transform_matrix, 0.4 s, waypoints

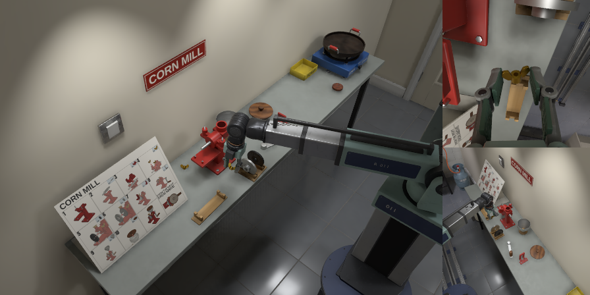R 298 -635 113, 4 -8 -100, -19 98 -8, 36. Base. Camera 1062 -35 1275, -51 -44 -74, -65 76 0
matrix: -0.980 -0.192 0.044 0.298 -0.195 0.978 -0.076 -0.635 -0.028 -0.083 -0.996 0.113; gripper: 0.036
base: 0.000 0.000 0.000

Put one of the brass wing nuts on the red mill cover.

matrix: -0.786 -0.344 -0.514 0.296 -0.221 0.932 -0.286 -0.667 0.577 -0.111 -0.809 0.221; gripper: 0.034
